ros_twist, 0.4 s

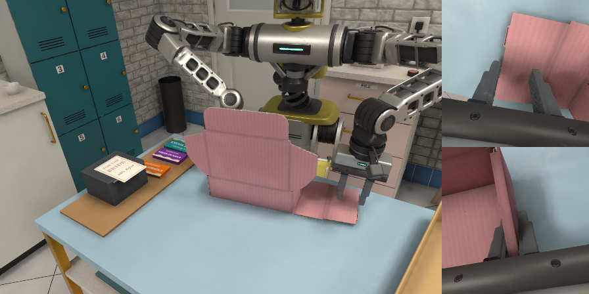R 490 -85 19, 55 3 -83, 3 -100 -1, 9. L 471 246 32, 1 -8 -100, 4 -100 8, 38. Base. Camera 1130 250 534, -77 -39 -50, -42 91 -6

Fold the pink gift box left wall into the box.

right_twist: {linear: {x: 0.000, y: 0.000, z: 0.000}, angular: {x: 0.00, y: 0.00, z: 0.00}}
right_gripper: {position: 0.006}
left_twist: {linear: {x: 0.014, y: 0.001, z: -0.044}, angular: {x: 0.02, y: 0.01, z: -0.04}}
left_gripper: {position: 0.038}
cmd_vel: {linear: {x: 0.000, y: 0.000}, angular: {z: 0.000}}
